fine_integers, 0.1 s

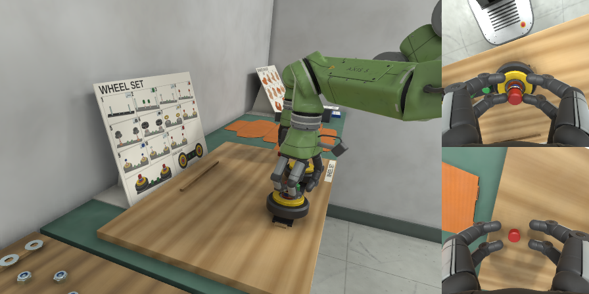R 407 -399 41, 0 0 -100, -33 94 0, 42, tips 18 -29 131, 18 29 131, -18 29 131, -18 -29 130. L 313 -1 83, 0 0 -100, 35 94 0, 30, tips 18 23 131, 18 -23 131, -18 -19 129, -18 19 129. Base. Camera 246 611 387, 36 -87 -33, -92 -39 4
40698,-39852,4057,5281,-30948,-10,4158,1795,-2862,13108,1842,2896,13072,-1842,2895,13068,-1842,-2868,13039,31317,-128,8317,5646,30897,42,2988,1834,2323,13098,1842,-2265,13067,-1842,-1939,12925,-1842,1915,12929,0,0,0

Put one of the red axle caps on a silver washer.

40689,-39853,4071,5280,-30952,-14,4178,1797,-2856,13108,1842,2853,13061,-1842,2922,13077,-1842,-2823,12995,31326,-205,8690,5648,30895,36,3160,1833,2392,13091,1842,-2382,13062,-1842,-2196,12916,-1842,2139,12848,3,2,1
